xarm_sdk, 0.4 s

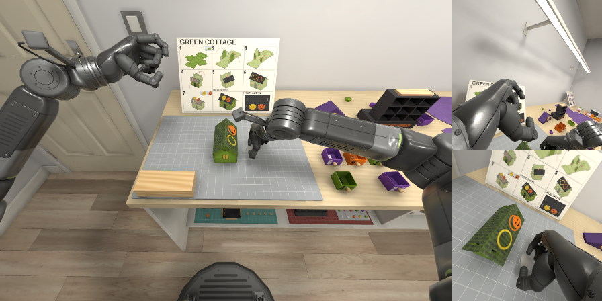R 489 -81 56, -9 22 -97, 99 -7 -11, 18, tips 17 21 107, 18 63 108, 6 44 65, -10 41 58, -21 41 53. L 515 134 320, -1 -94 -34, -86 18 -47, 26, tips 17 -19 107, 16 -76 107, 7 -43 75, -10 -40 66, -22 -40 59. Base. Head 0 45. Camera 109 1 492, 65 0 -76, 0 -100 0
right.set_servo_cartesian([489.5, -80.7, 56.5, -173.5, -12.3, 84.6])
right.set_gripper_position(157)
right.move_thumb(16.8, 20.8, 107.3)
right.move_index(17.8, 63.0, 108.4)
right.move_middle(6.5, 44.3, 65.1)
right.move_ring(-9.7, 40.8, 58.3)
right.move_little(-21.4, 41.0, 52.5)
left.set_servo_cartesian([514.9, 134.3, 319.6, -125.9, -54.2, -150.0])
left.set_gripper_position(229)
left.move_thumb(16.5, -18.6, 106.6)
left.move_index(16.5, -75.5, 107.3)
left.move_middle(6.6, -43.3, 74.7)
left.move_ring(-9.6, -40.3, 66.2)
left.move_little(-21.6, -39.6, 59.2)
base.move(0.0, 0.0, 0.0)
head.move(0.0, 45.1)

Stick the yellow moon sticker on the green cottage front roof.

right.set_servo_cartesian([494.0, -69.6, 96.6, -163.0, -26.7, 75.9])
right.set_gripper_position(23)
right.move_thumb(16.5, 23.2, 105.7)
right.move_index(18.2, 57.8, 106.1)
right.move_middle(6.5, 44.3, 65.0)
right.move_ring(-10.5, 41.4, 57.5)
right.move_little(-20.7, 40.2, 53.2)
left.set_servo_cartesian([515.0, 134.2, 319.4, -125.9, -54.2, -150.0])
left.set_gripper_position(227)
left.move_thumb(16.5, -18.4, 106.6)
left.move_index(16.5, -75.0, 107.2)
left.move_middle(6.6, -43.3, 74.8)
left.move_ring(-9.7, -40.2, 65.9)
left.move_little(-21.4, -39.7, 58.9)
base.move(0.0, 0.1, 0.0)
head.move(0.1, 45.1)
